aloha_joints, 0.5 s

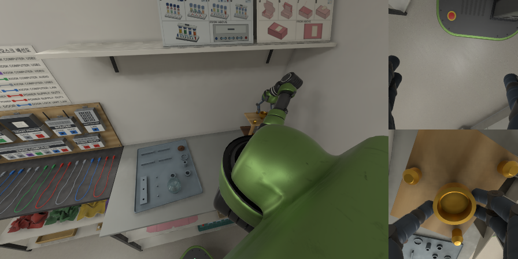R joints 82 66 55 38 -103 122, 245 -898 1141, -2 0 -100, -99 15 2, 44, tips 0 -31 145, 12 31 147, -12 30 147. L joints 0 -55 130 0 -108 0, 73 219 743, 13 0 -99, -99 0 -13, 126, tips 0 75 145, 12 -74 147, -12 -74 147. Torso joints 602. Base. Head -47 41. Camera 88 -65 1617, 52 -55 -65, -73 -68 0
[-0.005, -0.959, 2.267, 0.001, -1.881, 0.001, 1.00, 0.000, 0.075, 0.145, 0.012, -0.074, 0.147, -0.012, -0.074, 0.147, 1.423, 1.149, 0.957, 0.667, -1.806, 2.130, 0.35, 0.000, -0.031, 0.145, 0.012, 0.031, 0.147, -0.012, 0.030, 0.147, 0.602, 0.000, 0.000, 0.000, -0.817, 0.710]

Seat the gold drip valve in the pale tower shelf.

[-0.003, -0.959, 2.267, 0.000, -1.880, 0.000, 1.00, 0.000, 0.075, 0.145, 0.012, -0.074, 0.147, -0.012, -0.074, 0.147, 1.423, 1.127, 0.959, 0.665, -1.791, 2.118, 0.23, 0.000, -0.018, 0.142, 0.012, 0.019, 0.144, -0.012, 0.020, 0.145, 0.602, 0.000, 0.000, 0.000, -0.816, 0.710]
